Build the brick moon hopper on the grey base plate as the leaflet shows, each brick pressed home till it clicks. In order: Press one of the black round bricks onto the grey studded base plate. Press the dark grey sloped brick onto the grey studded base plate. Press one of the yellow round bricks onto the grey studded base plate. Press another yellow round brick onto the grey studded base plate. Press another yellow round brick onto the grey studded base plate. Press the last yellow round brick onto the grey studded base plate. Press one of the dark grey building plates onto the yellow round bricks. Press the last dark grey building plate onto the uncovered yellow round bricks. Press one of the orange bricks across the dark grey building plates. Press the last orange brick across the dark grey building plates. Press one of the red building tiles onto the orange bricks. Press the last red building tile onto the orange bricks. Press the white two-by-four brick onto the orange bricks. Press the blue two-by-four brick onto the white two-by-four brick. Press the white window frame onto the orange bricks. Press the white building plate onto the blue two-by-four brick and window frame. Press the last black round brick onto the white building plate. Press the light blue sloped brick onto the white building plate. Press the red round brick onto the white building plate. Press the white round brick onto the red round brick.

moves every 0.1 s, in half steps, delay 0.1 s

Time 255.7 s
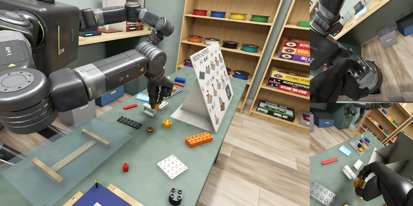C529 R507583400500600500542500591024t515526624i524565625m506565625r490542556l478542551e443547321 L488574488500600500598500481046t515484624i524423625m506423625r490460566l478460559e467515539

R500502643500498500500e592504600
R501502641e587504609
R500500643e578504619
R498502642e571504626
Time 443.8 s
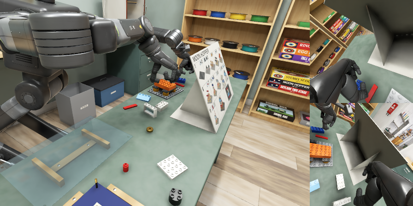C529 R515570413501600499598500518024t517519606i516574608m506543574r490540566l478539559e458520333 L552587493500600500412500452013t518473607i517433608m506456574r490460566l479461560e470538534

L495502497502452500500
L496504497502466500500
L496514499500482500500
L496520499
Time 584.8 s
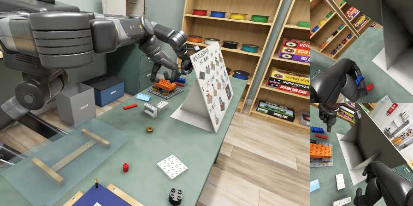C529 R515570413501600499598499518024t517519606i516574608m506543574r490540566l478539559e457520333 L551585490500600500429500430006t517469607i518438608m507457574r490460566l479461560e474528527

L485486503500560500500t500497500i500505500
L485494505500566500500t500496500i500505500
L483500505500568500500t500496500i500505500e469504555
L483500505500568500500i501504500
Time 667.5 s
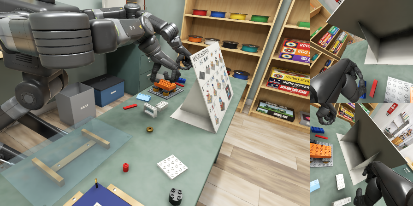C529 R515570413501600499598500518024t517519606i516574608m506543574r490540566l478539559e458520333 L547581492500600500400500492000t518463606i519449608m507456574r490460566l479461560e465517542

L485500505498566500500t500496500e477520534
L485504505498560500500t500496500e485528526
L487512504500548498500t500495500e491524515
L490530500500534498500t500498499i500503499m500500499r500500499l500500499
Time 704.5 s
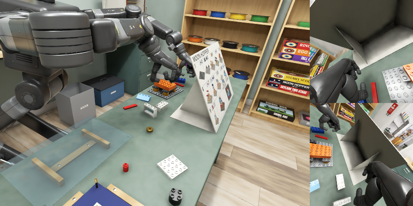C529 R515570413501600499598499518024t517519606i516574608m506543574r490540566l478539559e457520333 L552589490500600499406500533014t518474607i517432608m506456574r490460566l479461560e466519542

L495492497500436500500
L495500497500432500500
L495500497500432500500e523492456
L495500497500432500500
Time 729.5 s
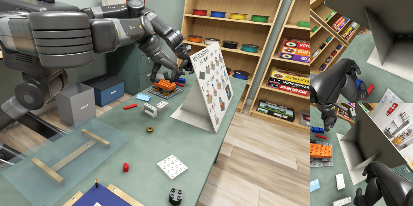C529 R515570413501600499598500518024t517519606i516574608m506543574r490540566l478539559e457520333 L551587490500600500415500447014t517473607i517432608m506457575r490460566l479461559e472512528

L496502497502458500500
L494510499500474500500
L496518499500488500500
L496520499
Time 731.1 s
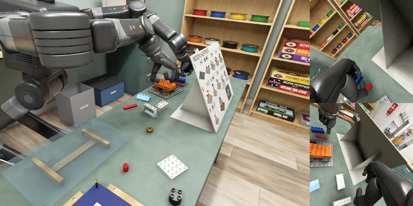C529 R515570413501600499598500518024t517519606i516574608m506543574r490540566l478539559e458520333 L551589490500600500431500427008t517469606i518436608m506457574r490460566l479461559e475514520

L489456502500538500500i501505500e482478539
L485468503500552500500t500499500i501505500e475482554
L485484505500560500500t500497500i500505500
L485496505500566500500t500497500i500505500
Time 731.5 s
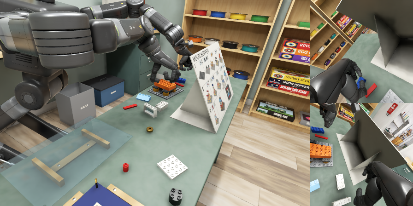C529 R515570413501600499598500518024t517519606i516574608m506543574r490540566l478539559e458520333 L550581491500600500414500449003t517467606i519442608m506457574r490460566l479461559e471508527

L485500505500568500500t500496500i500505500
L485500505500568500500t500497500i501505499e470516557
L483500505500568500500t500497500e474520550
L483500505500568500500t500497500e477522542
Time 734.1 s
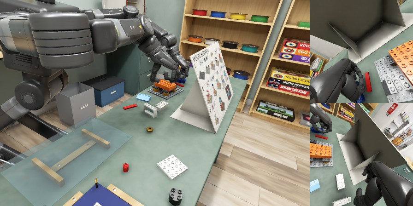C529 R515570413501600499598499518024t517519606i516574608m506543574r490540566l478539559e458520333 L544596494500600499411500546000t518460606i519449608m506456568r490459561l478460555e461521548

L495538497
L495528497
L495522497t500499499
L495518497
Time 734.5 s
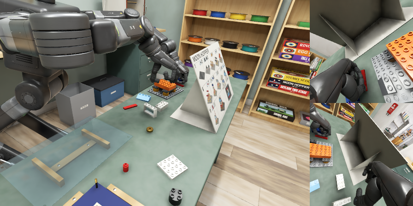C529 R515570413501600499598500518024t517519606i516574608m506543574r490540566l478539559e458520333 L544603494500600499411500546000t518460606i519449608m506456568r490459561l478460555e462525547

L501512494
L508510491502502500500t501496498i501503499m500500499r500500499l501500499
L522510484m500500498r500499498l501500498
L533510478m500500497e529522459
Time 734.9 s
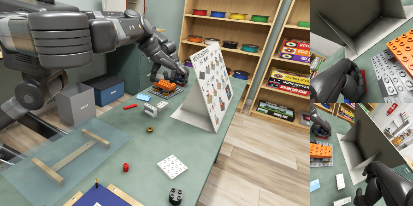C529 R515570413501600499598499518024t517519606i516574608m506543574r490540566l478539559e458520333 L545604493500600499411501547000t517461606i520450606m506456568r490459561l478460555e463526546

L528510481r500499498l500499498
L517510485r500499498
L505508493
Li500503499
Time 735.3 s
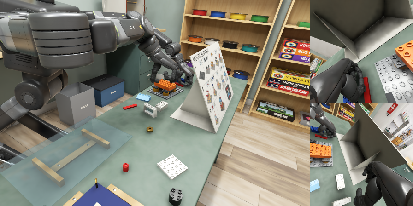C529 R515570413501600499598500517024t517519606i516574608m506543574r490540566l478539559e458520333 L552604490500600500412500547000t518461605i520450606m506456565r490458558l478459553e467527540

L495496497
L495484497
L495466497t500499500i499498500m500500502r500501502l501501501
L495456497t500507502i499489501m500500506r500501504l500500502
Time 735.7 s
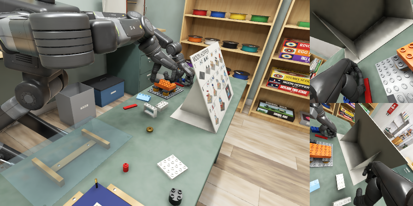C529 R515570413501600499598500518024t517519606i516574608m506543574r490540566l478539559e458520333 L552604490500600500412500547000t518461606i520450607m506456565r490458557l478459552e468527540

L493470496t500512501i498484501m500501507l500501504
L495488497t500512501i498486500m500500504r500503504l500501503
Lt500508501m500500504r500502504l500501502
Lt500503500i499497500l500500502
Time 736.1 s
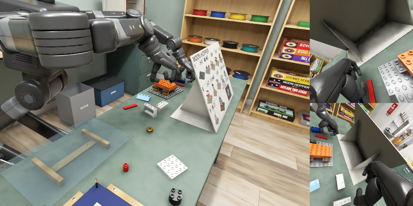C529 R515570413501600499598499518024t517519606i516574608m506543574r490540566l478539559e457520333 L552598490500600500412500547010t517471607i518435608m506457572r490459562l478460556e467524541

Lt500501499
L495496497r500499501
L495490497r500499501l501500501
L496474497500494500500r500499501
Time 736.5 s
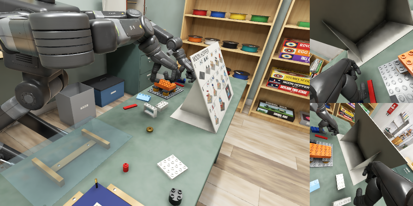C529 R515570413501600499598500518024t517519606i516574608m506543574r490540566l478539559e458520333 L552597490500600500412500547014t518474606i517432608m506456574r490460565l478460558e467524541

L496458497500486500500e501476494
L495450497500472500500l500501501
L493460496500456500500
L495476497500442500500
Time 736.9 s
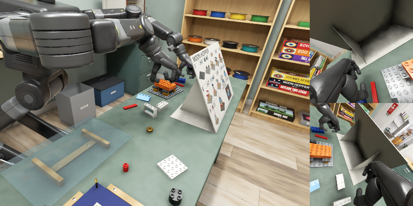C529 R515570413501600499598500518024t517519606i516574608m506543574r490540566l478539559e458520333 L552590490500600500408500538014t518474606i517432608m506456574r490460566l479460559e466518541

L495492497502436500500
L495498497502432500500
L495500497500432500500e523492454
L495500497500432500500
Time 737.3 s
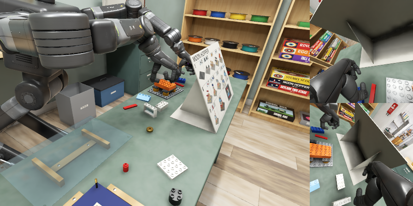C529 R515570413501600499598500518024t517519606i516574608m506543574r490540566l478539559e458520333 L552587490500600500400500497014t518474606i517432608m506456574r490460566l478461559e468512536

L495500497500432500500e525518456
L495502497500432500500
L496504499500436500500
L496502497500446500500
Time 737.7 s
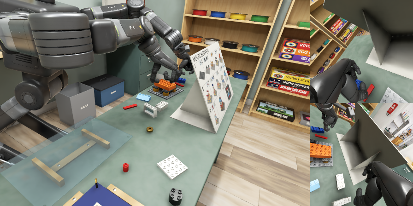C529 R515570413501600499598500517024t517519606i516574608m506543574r490540566l478539559e458520333 L551587490500600500412500452014t518474606i517432608m506456574r490460566l478461559e472512528

L495502497502460500500
L495508497502474500500
L496516499
L498522500500496500500
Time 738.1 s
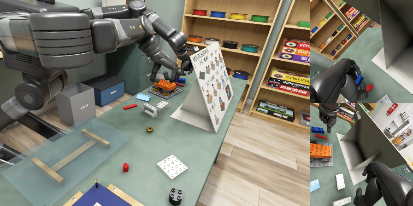C529 R515570413501600499598499518024t517519606i516574608m506543574r490540566l478539559e458520333 L551588490500600500431500428014t518474606i517432608m506456574r490460566l478461559e475514520

L498518500
L496510497
hold
hold
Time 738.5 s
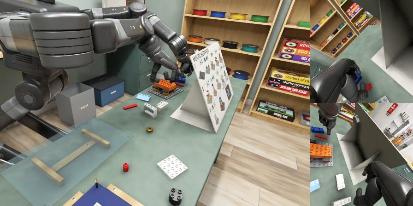C529 R515570413501600499598500518024t517519606i516574608m506543574r490540566l478539559e458520333 L551591490500600500432500427014t518474606i517432608m506456574r490460566l478461559e475516520

hold
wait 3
L496492499t500495500i501505500
L496484499500502500500
L496464499500510500500i501505500
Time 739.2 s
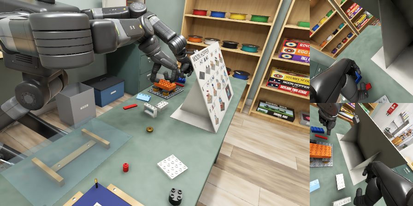C529 R515570413501600499598500518024t517519606i516574608m506543574r490540566l478539559e458520333 L551591490500600500432500427013t518473606i517433608m506456574r490460566l478461559e475515520

L494452501500520500500i500505500
L489454502500536500500t500499500i500505500e482478537
L485470503500550500500t500498500i500505500e475484552
L485486503500560500500t500497500i501505500e475494556
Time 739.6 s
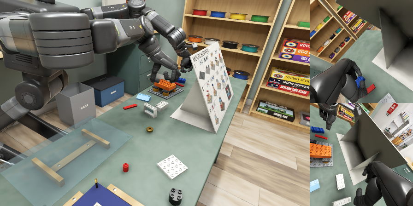C529 R515570413501600499598500518024t517519606i516574608m506543574r490540566l478539559e458520333 L551583491500600500423500437005t518468606i518440608m506456574r490460566l478461559e473511525

L485498505500566500500t500497500i501505500
L485500505500568500500t500497500i501505500
L483500505500568500500t500497500i500505500
L483500505500568500500t500497500
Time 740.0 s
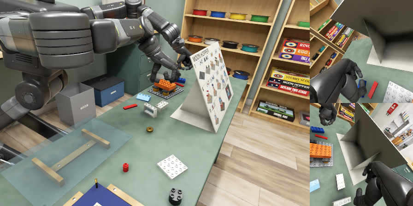C529 R515570413501600499598500518024t517519606i516574608m506543574r490540566l478539559e458520333 L548581492500600500403500476000t518465606i519446608m506456574r490460566l478461559e467509537

L483500505498566500500t500497500e478518540
L485500505498564500500t500497500e481520533
L485502503500560500500t500496500
L487514504500548500500t500495499
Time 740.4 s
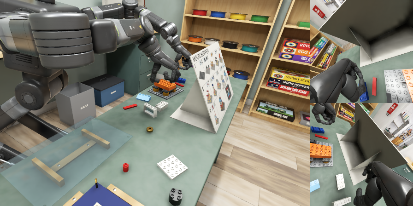C529 R515570413501600499598500518024t517519606i516574608m506543574r490540566l478539559e458520333 L545581493500600500402500522000t518462607i519449608m506456574r490460566l478461559e461512546

L489530502500534500500t500499499i500502499
L492548498500518500500t501498498i501503497m500500498r500500498l501500498
L495558497m500500497r500500497
L495550497t500498499m500500497r500500497l501500497
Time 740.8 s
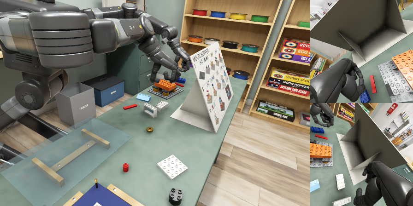C529 R515570413501600499598500518024t517519606i516574608m506543574r490540566l478539559e457520333 L544586494500600500411500546000t517460606i519449608m506456574r490460565l479461559e460517549

L495532497t500498499i500502499m500500497r500500497
L495514497m500500497r500499498l500499498
Lr500499498
hold
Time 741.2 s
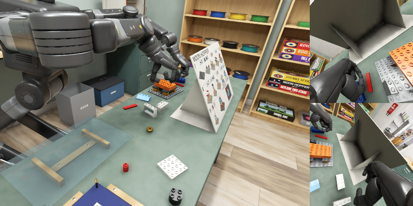C529 R515570413501600499598500518024t517519606i516574608m506543574r490540566l478539559e457520333 L544593494500600500411500546000t518460606i519449608m507456570r490460562l479461556e461521549

Lm500500499
hold
hold
Lt500499499
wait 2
L496514499
L496528499
L495540497e510524490
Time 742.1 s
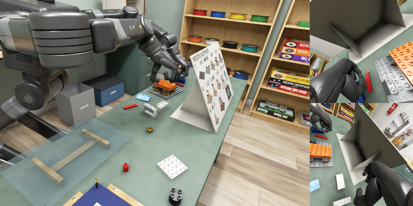C529 R515570413501600499598499518024t517519606i516574608m506543574r490540566l478539559e457520333 L544595494500600500411500546000t517461606i519449607m507456568r490459561l479460555e461521549

L495542497e513524488
L495536497
L495530497
L496520497500502498500
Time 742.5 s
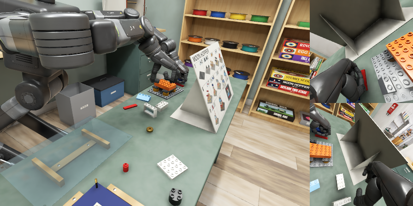C529 R515570413501600499598500518024t517519606i516574608m506543574r490540566l478539559e458520333 L544603494500600500411500546000t517461606i519449607m507456568r490459561l479460555e462524548

L496518497i500501499
L501512494
L508510489t500497499i500502500
L522510484t500496499i500502500m500500499r500499498l500500499
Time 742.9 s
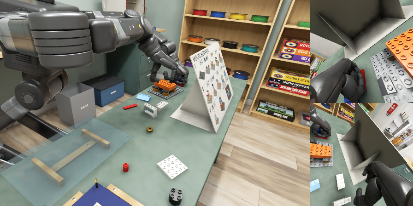C529 R515570413501600499598499518024t517519606i516574608m506543574r490540566l478539559e458520333 L545604494501600499412501547000t517461605i520450606m507456568r490459561l479460555e463526547

L533510480m500499498l500499498
L528510481i501503500m500500498r500499498
L519510485m500499498r499499498l500499498
Lt501496499m500500498
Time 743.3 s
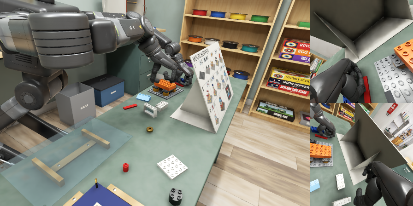C529 R515570413501600499598500518024t517519606i516574608m506543574r490540566l478539559e458520333 L551604491501600499412501547000t517461605i520451606m507456566r490458559l478459553e466528542

L497506495i500502499
L495496497
L495484497
L495468497t501500500i499498500m500500502r500501501l501501501e500490498
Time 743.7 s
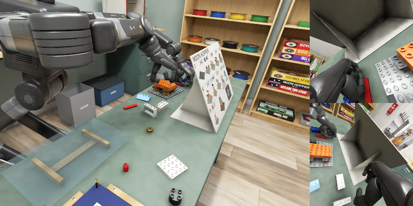C529 R515570413501600499598500518024t517519606i516574608m506543574r490540566l478539559e458520333 L552604490500600500412500547000t517461606i520450607m507456565r490457558l478459552e467529540

L495458497t500507501i498490501m500500506r500500502l501502503
L495468497t500511501i498484501m499501509r500501505l501502506
Lt499512500i498486500m500502505
Lt500507500m500501503
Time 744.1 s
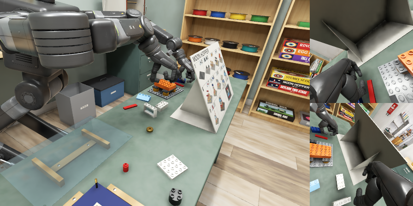C529 R515570413501600499598499518024t517519606i516574608m506543574r490540566l478539559e457520333 L552598490500600500412500547006t518469607i518438608m506457572r490458561l479461556e467525541

L496500497m500499502r500500502l500500502
Lt500501500r500500502
L495494497
L495488497r500501501
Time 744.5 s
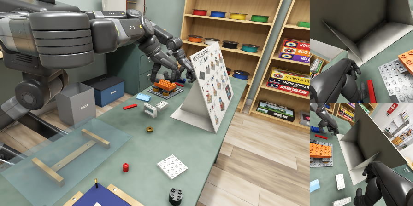C529 R515570413501600499598500518024t517519606i516574608m506543574r490540566l478539559e458520333 L552598490500600500412500547014t517473606i517433608m506456574r490459564l478461559e467525541

L495476497500494500500r500501501
L495458497500486500500
L495450497500472500500
L495460497502456500500r500500501e505462483
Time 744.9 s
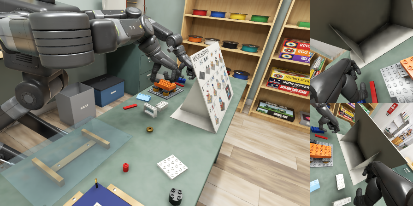C529 R515570413501600499598500518024t517519606i516574608m506543574r490540566l478539559e457520333 L552591490500600499409501541014t517474606i517433608m506456574r490460565l479461559e466522542

L495478497502444500500e512464472
L495490497500436500500
L495498497500432500500
L495502497500430500500
